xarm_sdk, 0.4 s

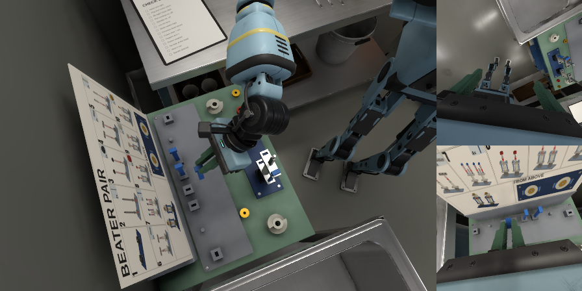R 475 -582 1008, 42 -48 -77, -75 -66 0, 11. L 360 -61 1255, 0 0 -100, 0 -100 0, 110. Base. Camera 623 -480 1629, -31 -13 -94, -34 94 -1
right.set_servo_cartesian([475.1, -581.5, 1007.6, -180.0, -39.6, -48.5])
right.set_gripper_position(84)
left.set_servo_cartesian([360.3, -61.4, 1254.8, -179.8, 0.1, -0.1])
left.set_gripper_position(850)
base.move(0.0, 0.0, 0.0)

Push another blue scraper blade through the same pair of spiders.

right.set_servo_cartesian([418.2, -509.9, 1053.5, -179.8, -39.8, -47.5])
right.set_gripper_position(0)
left.set_servo_cartesian([360.3, -61.4, 1255.1, -179.8, 0.1, -0.1])
base.move(0.1, 0.1, 0.0)
